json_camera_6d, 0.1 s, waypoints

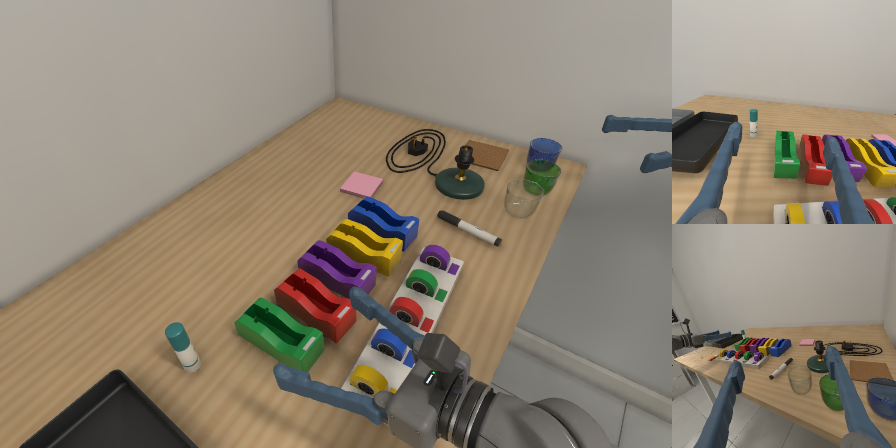R 516 -144 709, -99 5 10, 5 -65 76, 124. L -13 134 485, -78 -25 58, 61 -51 61, 124. Camera 562, -3 -75 -66
{"right": {"position": [0.516, -0.144, 0.709], "rotation": [-0.103, -0.761, -0.641, 0.050, -0.647, 0.761], "gripper": 0.124}, "left": {"position": [-0.013, 0.134, 0.485], "rotation": [-0.137, -0.825, -0.549, 0.615, -0.505, 0.606], "gripper": 0.124}}

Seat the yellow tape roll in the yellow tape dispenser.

{"right": {"position": [0.516, -0.144, 0.709], "rotation": [-0.103, -0.761, -0.641, 0.050, -0.648, 0.760], "gripper": 0.124}, "left": {"position": [-0.007, 0.140, 0.493], "rotation": [-0.159, -0.834, -0.529, 0.625, -0.499, 0.600], "gripper": 0.124}}
